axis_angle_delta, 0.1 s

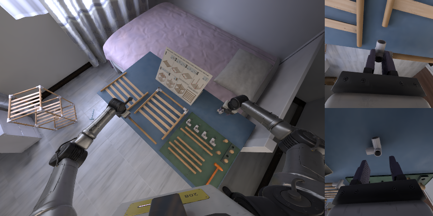R 410 -535 83, 0 0 -100, -72 -69 0, 50. L 513 219 88, -2 -1 -100, -78 -62 2, 20. Base. Camera 215 -10 876, 36 -6 -93, -17 -98 0

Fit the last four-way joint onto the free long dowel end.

right position: 0.9 -0.9 -2.6; gripper: 3.4
left position: 0.0 0.0 0.0; rotation: -0.61 0.79 0.02 0.1; gripper: 0.0
base: 0.0 0.0 0.0
